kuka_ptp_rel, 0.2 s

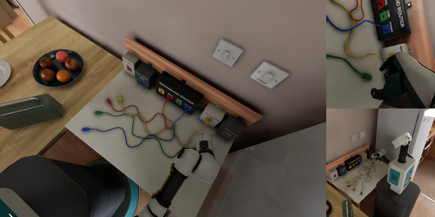R joints 20 21 95 27 -69 -45, 564 -356 62, 26 -33 -91, 79 62 0, 32, tips 15 14 124, 15 79 125, 7 43 74, -10 40 66, -21 39 60. Torso joints 353. Base. Camera 311 -238 787, 37 18 -91, 57 -82 7

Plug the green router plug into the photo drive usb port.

PTP_REL {A1 0.87, A2 -1.53, A3 -0.36, A4 -4.91, A5 -1.46, A6 8.18}
GRIP(31.5)
